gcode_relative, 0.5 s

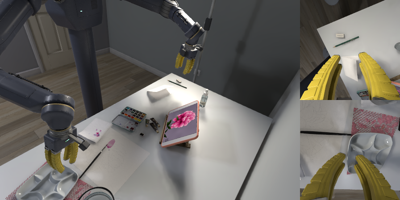R 506 -641 41, 0 -20 -98, 3 -98 20, 27. L 677 144 142, -13 6 -99, 89 -43 -14, 51. Camera 925 -829 637, -34 72 -61, 88 47 6

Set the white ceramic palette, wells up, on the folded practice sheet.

T1 G91 G1 X0.3 Y-5.7 Z-26.4 A0.0 B0.0 C0.0 S26.0
T2 G91 G1 X0.0 Y0.0 Z0.0 A0.0 B0.0 C0.0 S50.1
